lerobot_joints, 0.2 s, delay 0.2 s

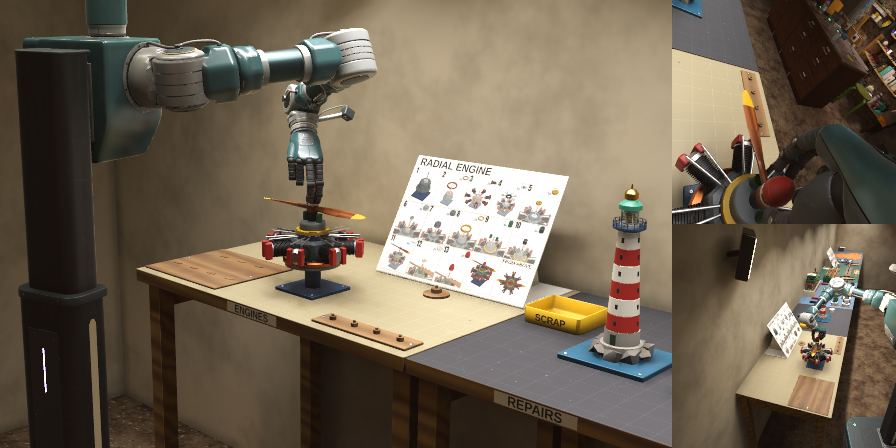R joints 98 36 -116 92 -73 105 17, 466 -201 1016, -1 0 -100, -81 -58 1, 36, tips 15 21 124, 24 72 126, 6 72 125, -10 40 66, -22 39 59. Torso joints 792. Base. Camera -1374 -1299 1433, 85 48 -22, 49 -87 0
{"j1.pos": 98.3, "j2.pos": 36.0, "j3.pos": -116.0, "j4.pos": 91.6, "j5.pos": -72.7, "j6.pos": 105.0, "j7.pos": 16.6, "grip.pos": 37, "thumb_x.pos": 14.5, "thumb_y.pos": 21.1, "thumb_z.pos": 124.3, "index_x.pos": 24.2, "index_y.pos": 71.9, "index_z.pos": 125.5, "middle_x.pos": 6.4, "middle_y.pos": 71.7, "middle_z.pos": 124.8, "ring_x.pos": -10.0, "ring_y.pos": 40.1, "ring_z.pos": 65.9, "little_x.pos": -21.7, "little_y.pos": 38.8, "little_z.pos": 59.4, "t1.pos": 792.5, "forward.pos": 0.0, "left.pos": 0.0, "turn_left.pos": 0.0}

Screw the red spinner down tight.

{"j1.pos": 104.1, "j2.pos": 36.7, "j3.pos": -122.8, "j4.pos": 109.9, "j5.pos": -97.0, "j6.pos": 99.9, "j7.pos": -15.3, "grip.pos": 37, "thumb_x.pos": 14.3, "thumb_y.pos": 20.6, "thumb_z.pos": 124.0, "index_x.pos": 24.2, "index_y.pos": 72.6, "index_z.pos": 125.5, "middle_x.pos": 6.4, "middle_y.pos": 71.6, "middle_z.pos": 124.8, "ring_x.pos": -10.0, "ring_y.pos": 40.0, "ring_z.pos": 65.9, "little_x.pos": -21.5, "little_y.pos": 38.8, "little_z.pos": 59.5, "t1.pos": 793.8, "forward.pos": 0.0, "left.pos": -0.1, "turn_left.pos": 0.0}
